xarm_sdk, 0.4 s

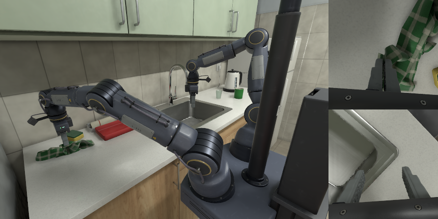R 424 -160 162, 0 0 -100, -74 67 0, 60. L 605 504 91, 9 -1 -100, 100 2 9, 2. Base. Camera -188 544 480, 73 -58 -36, -63 -77 -4
right.set_servo_cartesian([423.8, -160.3, 162.2, -179.9, -0.2, -132.0])
right.set_gripper_position(461)
left.set_servo_cartesian([604.6, 504.3, 90.6, 174.9, 0.4, 90.9])
left.set_gripper_position(17)
base.move(0.0, 0.0, 0.0)

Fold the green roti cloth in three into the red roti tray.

right.set_servo_cartesian([423.7, -160.4, 162.1, -180.0, -0.2, -132.0])
left.set_servo_cartesian([589.0, 500.0, 179.2, 161.1, 2.3, 96.5])
left.set_gripper_position(10)
base.move(0.1, 0.0, 0.0)
